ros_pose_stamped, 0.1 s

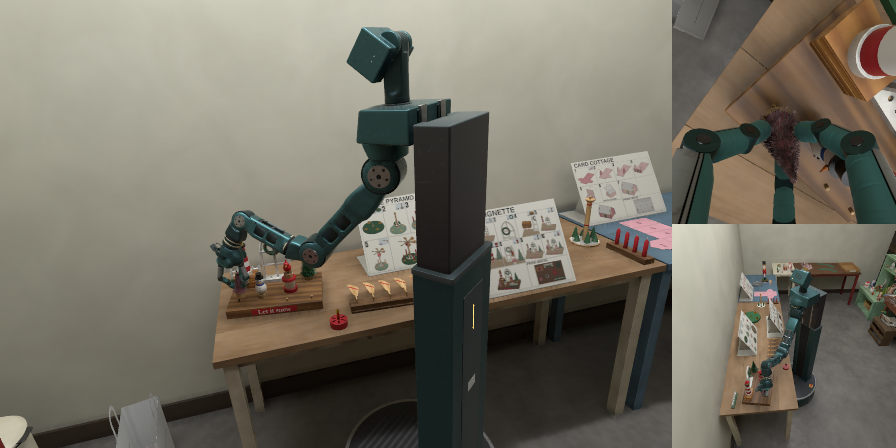R 591 194 118, 11 -13 -99, -45 -89 7, 25, tips 0 -23 152, 17 10 152, -18 10 152. Base. Camera -535 863 783, 64 -68 -36, -75 -65 -10
pose: {position: {x: 0.5908, y: 0.1940, z: 0.1178}, orientation: {x: 0.970, y: -0.229, z: 0.069, w: 0.051}}
gripper: {position: 0.0254}
thumb: {thumb_x: 0.0000, thumb_y: -0.0227, thumb_z: 0.1521}
index: {index_x: 0.0172, index_y: 0.0099, index_z: 0.1521}
middle: {middle_x: -0.0177, middle_y: 0.0102, middle_z: 0.1520}
base: {forward: 0.0000, left: 0.0000, turn_left: 0.000}

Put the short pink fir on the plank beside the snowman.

pose: {position: {x: 0.6029, y: 0.1978, z: 0.1103}, orientation: {x: 0.970, y: -0.229, z: 0.065, w: 0.049}}
gripper: {position: 0.0099}
thumb: {thumb_x: 0.0000, thumb_y: -0.0133, thumb_z: 0.1483}
index: {index_x: 0.0060, index_y: 0.0038, index_z: 0.1470}
middle: {middle_x: -0.0074, middle_y: 0.0041, middle_z: 0.1468}
